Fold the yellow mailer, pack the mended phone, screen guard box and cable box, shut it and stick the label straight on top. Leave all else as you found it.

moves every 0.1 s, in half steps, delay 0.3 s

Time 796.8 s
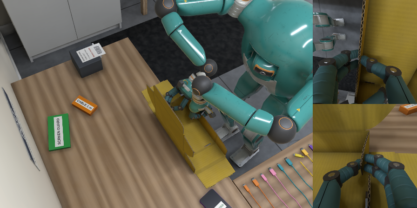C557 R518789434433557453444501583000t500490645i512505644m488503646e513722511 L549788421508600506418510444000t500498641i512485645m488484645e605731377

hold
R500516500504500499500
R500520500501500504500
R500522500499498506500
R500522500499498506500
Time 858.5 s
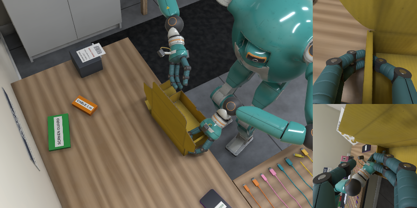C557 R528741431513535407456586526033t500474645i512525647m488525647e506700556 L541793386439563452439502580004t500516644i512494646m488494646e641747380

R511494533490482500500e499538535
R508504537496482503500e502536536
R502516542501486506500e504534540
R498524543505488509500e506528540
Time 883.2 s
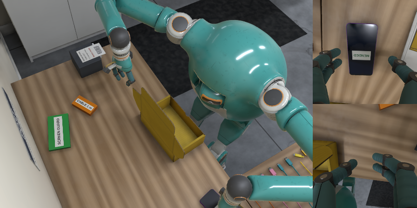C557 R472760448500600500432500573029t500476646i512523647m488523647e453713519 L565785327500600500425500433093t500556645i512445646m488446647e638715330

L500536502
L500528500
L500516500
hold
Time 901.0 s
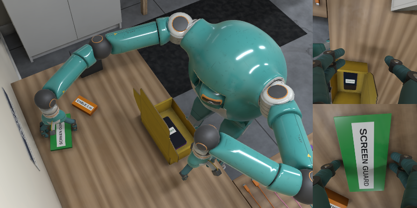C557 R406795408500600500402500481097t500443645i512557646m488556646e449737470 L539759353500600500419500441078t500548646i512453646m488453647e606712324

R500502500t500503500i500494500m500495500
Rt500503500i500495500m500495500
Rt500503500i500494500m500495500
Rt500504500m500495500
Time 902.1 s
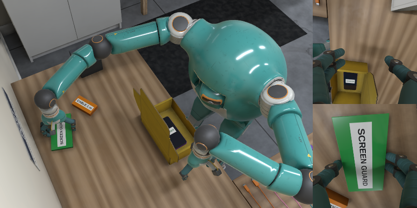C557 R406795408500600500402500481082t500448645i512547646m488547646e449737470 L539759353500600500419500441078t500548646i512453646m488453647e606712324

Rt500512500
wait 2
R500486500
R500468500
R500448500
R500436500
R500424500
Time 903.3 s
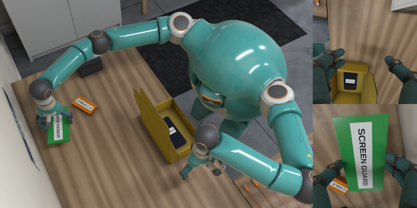C557 R407781408500600500402500481079t500449646i512546647m488546647e448730470 L539759353500600500419500441078t500548646i512453646m488453647e606712324

hold
R500500500
hold
hold
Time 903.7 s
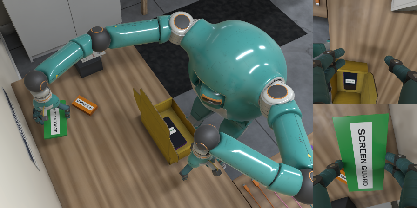C557 R407769408500600500402500481079t500449646i512546647m488546647e449724468 L539759353500600500419500441078t500548646i512453646m488453647e606712324

hold
B495501500
B483504500
B469507500
B458510500
B454511500
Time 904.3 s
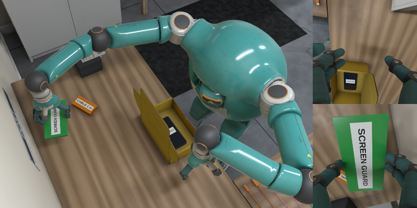C557 R407769409500600500402500481079t500449646i512546647m488546647e450724468 L540759353500600500419500441078t500548646i512453646m488453647e607712324

B459510500
B473506500
B490502500
hold
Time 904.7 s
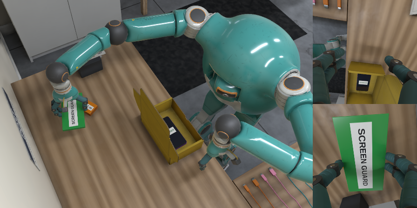C557 R425768418500600500402500481079t500449646i512546647m488546647e464724477 L557759363499600500419499441078t500548646i512453646m488453647e621712332

hold
hold
hold
hold
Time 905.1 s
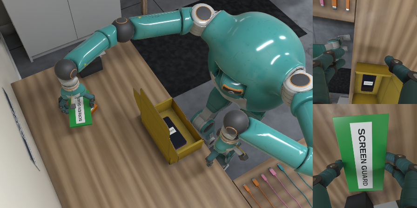C557 R428769420500600500402500481079t500449646i512546647m488546647e471724481 L560759365500600500419500441078t500548646i512453646m488453647e628712336

hold
hold
hold
R503498504
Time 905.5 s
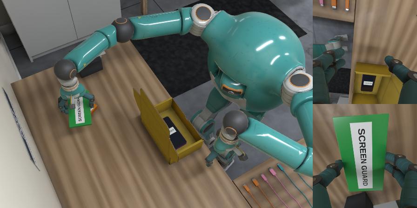C557 R428769420500600500402500481079t500449646i512546647m488546647e470724480 L560759365500600500419500441078t500548646i512453646m488453647e627712336

R514488514500498500500
R527476528500496500500
R543462546500494500500
R556452558500494498500e491476584
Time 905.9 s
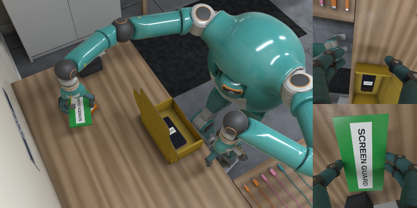C557 R428769421500600500402500481079t500449646i512546647m488546647e470724481 L560759365500600500419500441078t500548646i512453646m488453647e627712336

R560446564500492498500e497462587
R563446565500492498500e503462583
R565446565502492498500e508460578 Le500498502
R565448565502492498500e513462573
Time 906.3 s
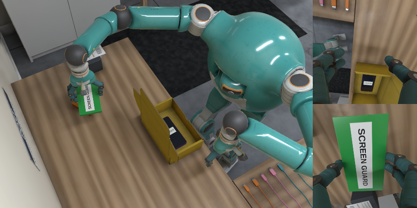C557 R439760431499600500403499477079t500449646i512546647m488546647e468722495 L560759365500600500419500441078t500548646i512453646m488453647e627712336

R563446565500492498500e517466570
R563442565500492498500e518472562
R565444565502492498500e519478558
R566448563502492498500e523476555
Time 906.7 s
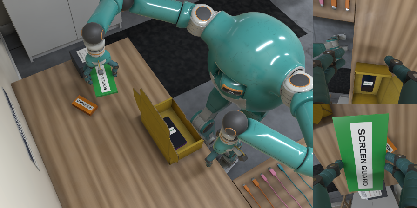C557 R453748446499600500404499470079t500449646i512546647m488546647e470713513 L560759365500600500419500441078t500548646i512453646m488453647e627712336

R575460553500492498500
R587476541500490498500
R597494526500490498500
R601510511500492498500
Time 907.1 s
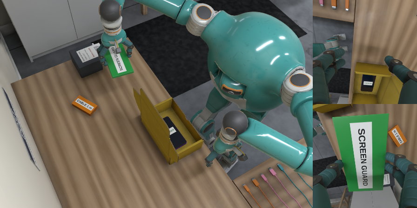C557 R467737459499600500406499465079t500449646i512546647m488546647e474707527 L560759365500600500419500441078t500548646i512453646m488453647e628712336

R598520495502492498500
R594528479502492498500
R578538454500492498500e476502437
R558546430500490498500e470510410
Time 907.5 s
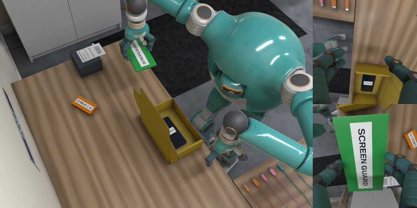C557 R486736464499600500409499459079t500449646i512546647m488546647e478705533 L560759365500600500419500441078t500548646i512453646m488453647e627712336

R548548420500490498500e472516395
R546548418500492498500e479520392
R546548418498492500500e488520393
R544550418498492500500e496524393
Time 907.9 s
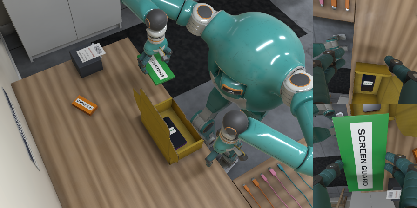C557 R503744455499600500412500453079t500449646i512546647m488546647e473706520 L560759365500600500419499441078t500548646i512453646m488453647e627711336

R544548418498492500500e502524396
R544548420500492500500
R545546422498492500500
R541544427498492498500
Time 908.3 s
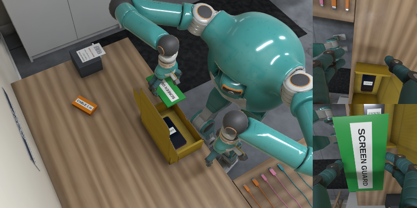C557 R514757434500600500415500447079t500449646i512546647m488546647e470710496 L560759365500600500419500441078t500548646i512453646m488453647e627711336

R533536440
R522526458498496500500
R511514480
hold
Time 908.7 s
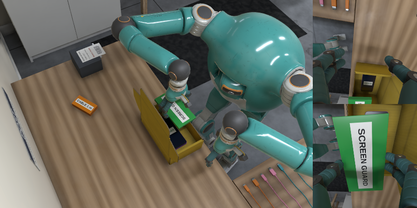C557 R523767418500600500418500442079t500449646i512546647m488546647e473717474 L560759365500600500419500441078t500548646i512453646m488453647e627712336

R500498500
hold
hold
R500500500
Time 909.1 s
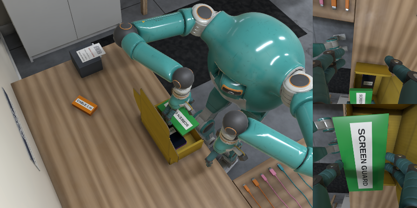C557 R525769414500600500419500441079t500449646i512546647m488546647e475719468 L560759365500600500419500441078t500548646i512453646m488453647e627712336

R496512499
R491532493
R486546490
R486554490e498524502
R489556492
R489556494
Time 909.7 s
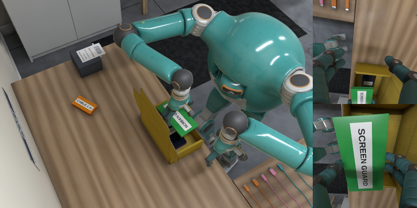C557 R524772413500600500419500441079t500449646i512546647m488546647e475721468 L560759365500600500419500441078t500548646i512453646m488453647e627712336

R489570494t500517500i500490499m500490499
R497502496500500500500i500491499
R495494497497500505500t500528502i500493499m500493499
Rt500521501i500488499m500489499
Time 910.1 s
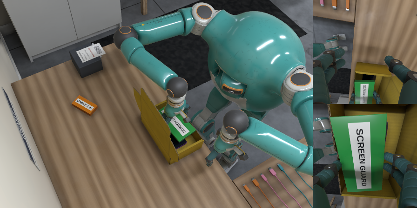C557 R522779411503600501420503441081t500444644i512542647m488542647e474725469 L561759365499600500419499441078t500548646i512453646m488453647e628711336

hold
hold
R497498496497508507500
R493500491497516507500
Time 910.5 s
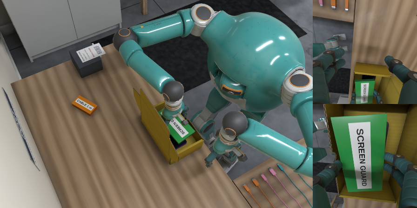C557 R522780410506600503420506440078t500448645i512543646m488543646e474726469 L560759365500600500419500441078t500548646i512453646m488453647e627712336

R492498489497516507500
R493498491497514507500
R495500495499510504500
hold
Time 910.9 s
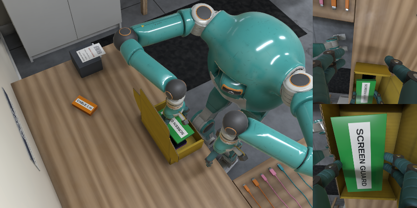C557 R521780410502600500416502445078t500447645i512543647m488543646e475725469 L560759365500600500419500441078t500548646i512453646m488453647e628711336

hold
hold
R500512500
R500526498
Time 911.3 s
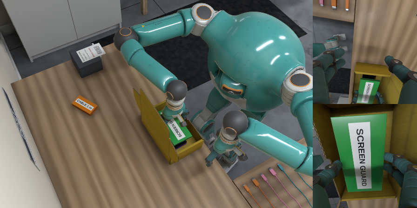C557 R520780408499600499413498451078t500447645i512543647m488543646e475725468 L560759365500600500419500441078t500548646i512453646m488453647e628711336

R500532498
R500530498
R500528500
R500526500
R500524500
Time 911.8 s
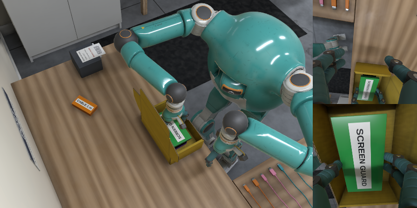C557 R520784408499600499413499451078t500447645i512543647m488543646e475727468 L560759365500600500419500441078t500548646i512453646m488453647e628711336

R500520500
hold
R500502500
R500500500
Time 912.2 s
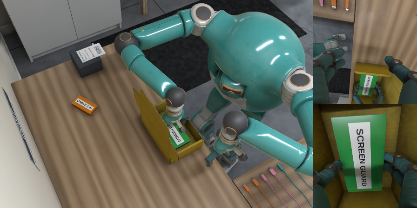C557 R520790408499600499413499451078t500447645i512543647m488543646e475731467 L560759365500600500419500441078t500548646i512453646m488453647e628711336

hold
Rt500513500i500489499m500490499
Rt500504500i500496500m500497500
Rt500499500i500501500m500501500
Rt500498500i500502500m500502500
Rt500497500i500503500m500503500
Rt500497500i500504500m500504500
Rt500497500i500509500m500508500
Rt500500501i500507500
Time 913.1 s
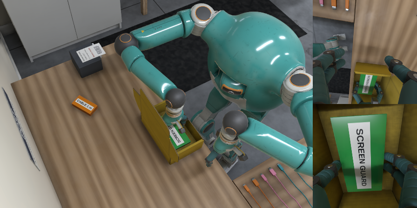C557 R520791408499600499413498451083t500445645i512544647m488545647e475732467 L560759365500600500419500441078t500548646i512453646m488453647e628711336

Rt500503501
hold
Rt500503500
hold
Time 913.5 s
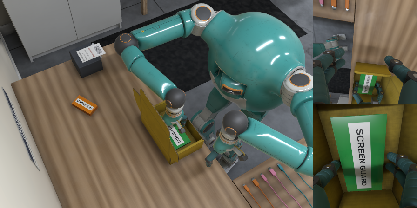C557 R520791408499600499413498451092t500442645i512551647m488551647e475732468 L560759365500600500419500441078t500548646i512453646m488453647e628711336

hold
hold
hold
R502482502t500504500i500496500m500496500 L488500490
